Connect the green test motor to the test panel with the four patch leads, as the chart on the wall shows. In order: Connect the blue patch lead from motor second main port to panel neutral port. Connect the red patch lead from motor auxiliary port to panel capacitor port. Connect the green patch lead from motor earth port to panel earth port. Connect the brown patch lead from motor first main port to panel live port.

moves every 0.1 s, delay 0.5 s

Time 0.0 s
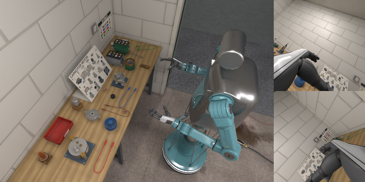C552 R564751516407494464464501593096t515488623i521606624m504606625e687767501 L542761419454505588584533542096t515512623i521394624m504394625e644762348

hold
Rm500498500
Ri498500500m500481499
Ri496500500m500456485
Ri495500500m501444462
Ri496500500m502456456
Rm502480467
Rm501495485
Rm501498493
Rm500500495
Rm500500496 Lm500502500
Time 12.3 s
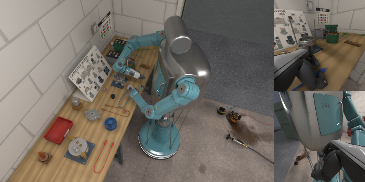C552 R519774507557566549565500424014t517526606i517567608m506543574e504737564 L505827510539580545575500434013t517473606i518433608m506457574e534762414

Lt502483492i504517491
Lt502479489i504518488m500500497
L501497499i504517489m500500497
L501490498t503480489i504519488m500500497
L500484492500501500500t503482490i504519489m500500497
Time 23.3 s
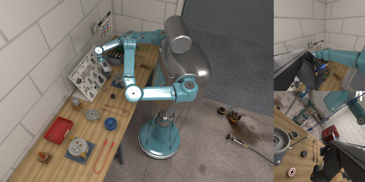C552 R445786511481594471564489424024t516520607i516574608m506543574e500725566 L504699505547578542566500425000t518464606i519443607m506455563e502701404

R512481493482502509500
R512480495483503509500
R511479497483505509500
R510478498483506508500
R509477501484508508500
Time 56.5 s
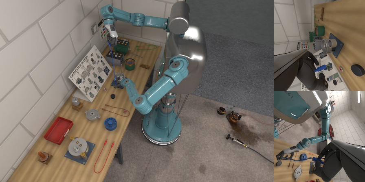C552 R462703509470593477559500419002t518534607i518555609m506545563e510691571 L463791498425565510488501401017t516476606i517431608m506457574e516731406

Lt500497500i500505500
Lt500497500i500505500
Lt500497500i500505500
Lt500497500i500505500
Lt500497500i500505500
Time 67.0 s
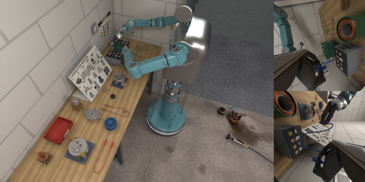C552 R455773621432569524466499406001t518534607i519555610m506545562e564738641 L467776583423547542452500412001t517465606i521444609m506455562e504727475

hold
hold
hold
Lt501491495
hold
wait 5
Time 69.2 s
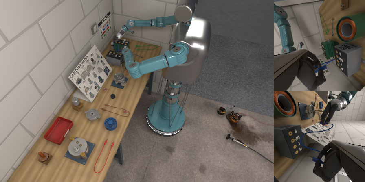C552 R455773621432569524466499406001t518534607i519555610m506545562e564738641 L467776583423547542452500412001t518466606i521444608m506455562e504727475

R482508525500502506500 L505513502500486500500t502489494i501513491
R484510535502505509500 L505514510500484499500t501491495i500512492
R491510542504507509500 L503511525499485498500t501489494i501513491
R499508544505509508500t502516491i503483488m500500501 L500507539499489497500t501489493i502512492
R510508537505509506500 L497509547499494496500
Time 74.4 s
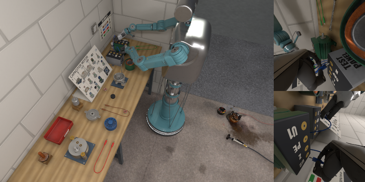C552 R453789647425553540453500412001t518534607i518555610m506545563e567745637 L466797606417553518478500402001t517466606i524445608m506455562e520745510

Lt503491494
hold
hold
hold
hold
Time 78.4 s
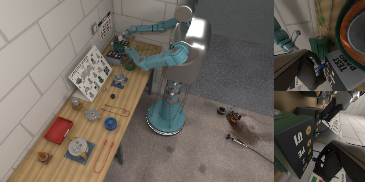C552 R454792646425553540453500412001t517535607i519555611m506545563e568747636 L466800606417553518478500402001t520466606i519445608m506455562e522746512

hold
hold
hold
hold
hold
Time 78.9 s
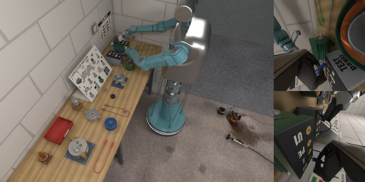C552 R454792646425553540453500412001t517535607i519555611m506545563e568747636 L466800606417553518478500402001t521466606i519445608m506455562e522746512

hold
hold
hold
hold
hold
hold
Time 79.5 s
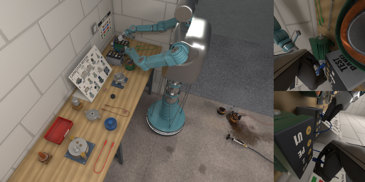C552 R454792646425553540453500412001t517535607i519555611m506545563e568747636 L466800606417553518478500402001t521466606i519445607m506455562e522746512

Lt499490494m500500501
hold
hold
hold
hold
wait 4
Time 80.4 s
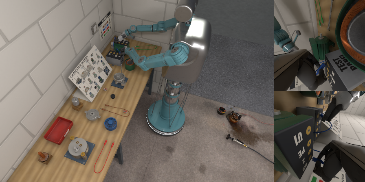C552 R454792646425553540453500412001t517535607i519555611m506545563e568747636 L466800606417553518478500402001t521466606i519445608m506455563e522746512

L500499500
L500498500t498490494i502510494
L500495500
L499494500
L499495500
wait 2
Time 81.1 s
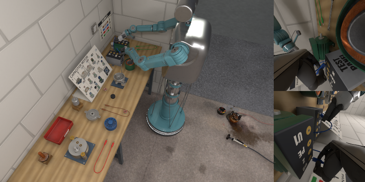C552 R454792646425553540453500412001t517535607i519555611m506545563e568747636 L466800606417553518478500402001t520466606i519445608m506455563e522746511

hold
L498501501
L495501501
L495500501
L496500501
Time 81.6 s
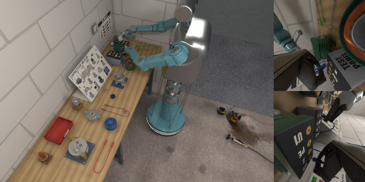C552 R454792646425553540453500412001t517535607i519555611m506545563e568747636 L466798606417553518478500402001t519466606i519444608m506455563e521745510

L497501501
L497502501
L497502501
L497502501
L498502501
L499503500
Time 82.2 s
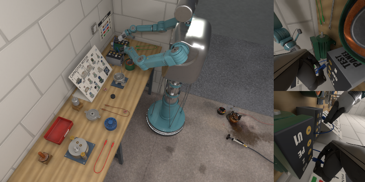C552 R454792646425553540453500412001t517535607i519555611m506545563e568747636 L464798606417553518478500402001t519466606i519444608m506455563e521744512

L501504500
L502504500
L505502500
L506501500
L505501500
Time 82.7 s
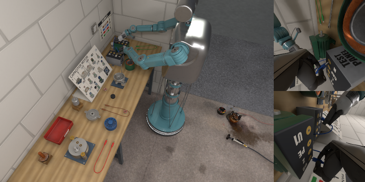C552 R454792646425553540453500412001t517535607i519555611m506545563e568747636 L463799607417553518478500402001t519466606i519444608m506455563e522744514

Lt500489493i503512492
Lt501487492i503514491
Lt501485490i504516489
Lt501482489i504518487
R501504501 L502501500t502479486i505521484
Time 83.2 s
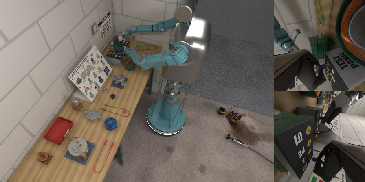C552 R454792646425553540453500412001t517535607i519555611m506545563e568747636 L464800607417553518478500402001t518465606i519444608m506455563e522745513

R502508501 L503501499t502478485i505522483
R502512501 L505502499t503476483i506524481
R502515502 L506503499
R502516502 L505504499
R502518501 L503508500
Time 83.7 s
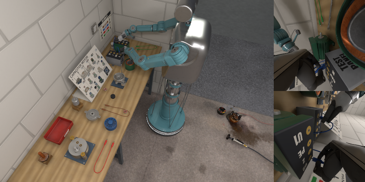C552 R454792646425553540452500412001t517535607i519555611m506545563e568747635 L465800607417553518478500402000t517465606i519444608m506455563e522746513

R502519501 L501512500
R504518502 L500514500e504502504
R505514502 L499515499e504501505
R503514502 L499515500e506501507
L499514500e505502505
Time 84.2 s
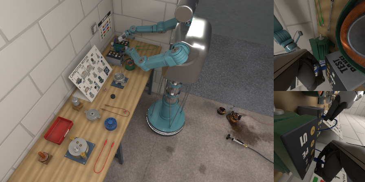C552 R454794646425552540452499412000t514535606i518555610m506545563e566747633 L467801606417552519478500402000t516464606i518444609m506455563e523747512

L500514497e503504500
hold
L499513499
hold
hold
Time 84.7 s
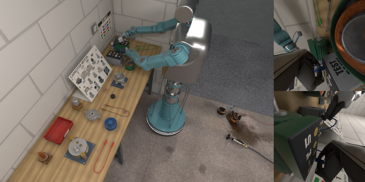C552 R454795646425552540452499412000t512536606i518555610m506545563e565747632 L467803606417552519478501402000t514464605i518444609m506455563e525747514

R501507501497500494500
R501502501495500490500 L499512499
R501502501495500488500
R498503502502500504500 L498502502500500500500
R498504502
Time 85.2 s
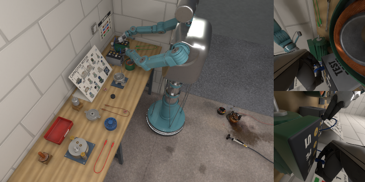C552 R454795646425552540452499412000t512536606i518555610m506545563e565747632 L467804606417552519478501402000t513464605i518444609m506455563e525747514

hold
hold
hold
hold
hold
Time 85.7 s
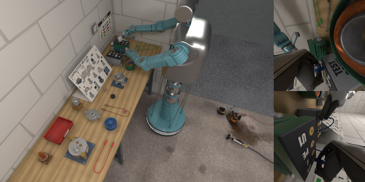C552 R454795646426554539452499412000t514535607i519555611m506545563e565747633 L467804606417552520478501402000t513464605i518444609m506455563e524747513

hold
hold
hold
L498502502
L498501502
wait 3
L498502502t506482489i505520486
Lt502493497i502508496
Lt500501500i500499500
Lt500502500
Lt500502500i499498500
Lt500503500i499498500
Lt501506501i499493499m500501502
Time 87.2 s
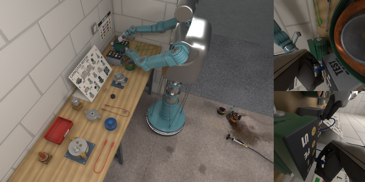C552 R454795646426554539452499412000t514535607i519555611m506545563e565746633 L467803606417552520478501402001t513465606i519443609m506455563e524747513

Lt502511501i499488498m500501505
L499501501t503511501i499491498m500502507
Lt503504500i500496499m500501507
L500500500t502501500i500497500m500500506
L503496499t500504500i499493500m500499504
L508491498t499509502i498489502
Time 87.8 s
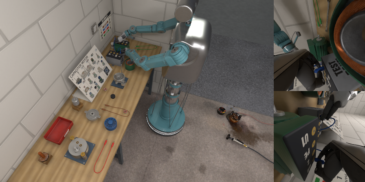C552 R454795646426554539452499412000t514535607i519555611m506545563e565747633 L467804606417552519478501402010t514471606i518436608m506456565e524747513

L515484497m500500502
L521477496i499495501
L529471494
L530468493
L509477495500503503500
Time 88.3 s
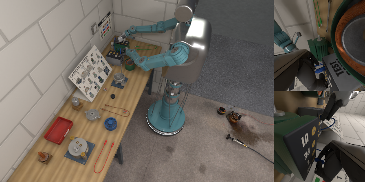C552 R454795646426554539452499412000t514535607i519555611m506545563e565747633 L469802606417552519478501402024t516480607i516426608m506456573e523747511

L484489499500505506500
L474499502501506507500
L477502502501505506500
L487503501
L495502501500501501500
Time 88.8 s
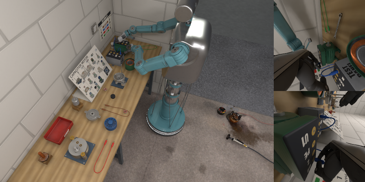C552 R454795646426554539452499412000t514535607i519555611m506545563e565747633 L480788603416551521476501403032t515485608i516421609m506457574e516745500

hold
hold
hold
hold
hold
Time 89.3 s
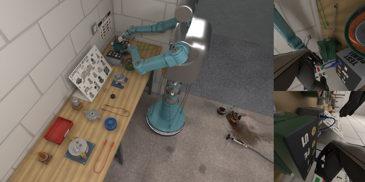C552 R454795646426554539452499412000t514535607i519555611m506545563e565747633 L472787604414544527470499405032t515485608i516421609m506457574e516744500

L498501501
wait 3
R499503501 L498500501
Re501504503 Le495500499
Re504510508 L499500501e492502498
Re505514511 Le490506496
Re505514511 Le490507496
Re503513509 L499501500e492507497
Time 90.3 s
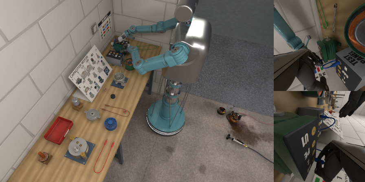C552 R454795646426554539452499412000t514535607i519555611m506545563e565747633 L471787604414544527470499405032t515485608i516421609m506457574e516744500

R499504501e502510507 Le494506498
Re500506503 L499501500
hold
hold
L499501501
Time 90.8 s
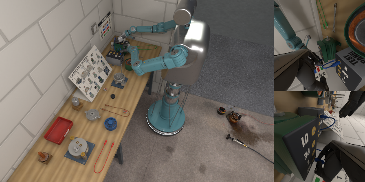C552 R454795646426554539452499412000t514535607i519555611m506545563e568753638 L472788604414544527470499405032t515485608i516421609m506457574e511746499

hold
hold
R500504502498500495500
R500505502496500492500
R501506502495500490500
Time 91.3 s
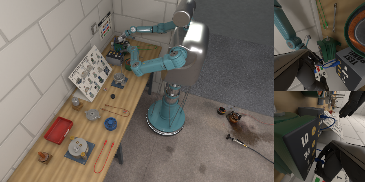C552 R454795646426554539452499412000t514535607i519555611m506545563e569754639 L471787604414544527470499405032t515485608i516421609m506457574e510747499

R502507502495500490500
R502510502497500493500
R502515501
R503519501
R503524502
R502527502
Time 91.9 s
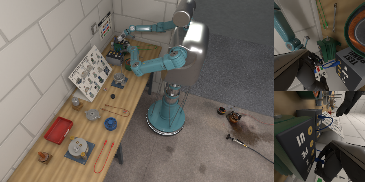C552 R454795646432565535452498412000t514535607i518555611m506545563e565750640 L471788604414544527470499405032t515485608i516421609m506457574e510747499

R502526502
R504522503
R505523504
hold
R504523503
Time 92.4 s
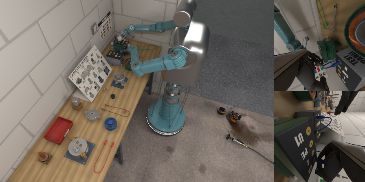C552 R454798646433566535452498412000t512535606i519555610m506545563e563750638 L472787604414544527470499405032t515485608i516421609m506457574e511747499

hold
hold
R503516502
R504511502
R503507503
R503505503t508525484i506474479
